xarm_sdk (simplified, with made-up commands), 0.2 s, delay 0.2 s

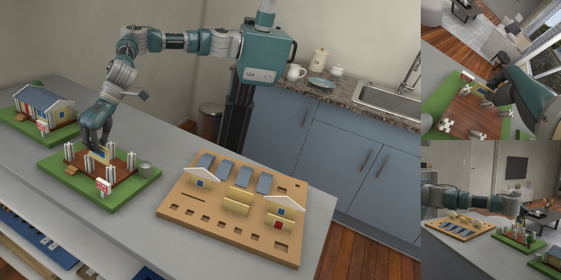R 587 -509 1007, 6 -1 -100, 87 -50 6, 2, tips 15 37 125, 24 55 126, 7 55 126, -10 40 63, -22 39 56. Base. Camera 1323 -265 1538, -85 9 -53, 1 99 15
arm.set_servo_cartesian([586.6, -509.1, 1007.0, 176.5, -1.1, 60.3])
arm.set_gripper_position(19)
arm.move_thumb(15.4, 37.4, 124.5)
arm.move_index(23.6, 54.6, 125.9)
arm.move_middle(6.7, 54.6, 125.7)
arm.move_ring(-10.3, 40.4, 62.6)
arm.move_little(-21.8, 39.3, 56.4)
base.move(0.0, 0.0, 0.0)

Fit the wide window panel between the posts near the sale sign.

arm.set_servo_cartesian([587.1, -509.2, 997.9, 176.5, -1.1, 60.3])
arm.set_gripper_position(0)
arm.move_thumb(15.1, 41.7, 123.2)
arm.move_index(23.5, 52.7, 124.7)
arm.move_middle(6.4, 53.0, 125.0)
arm.move_ring(-10.4, 40.5, 63.2)
arm.move_little(-21.3, 39.2, 56.7)
base.move(0.0, 0.1, 0.0)
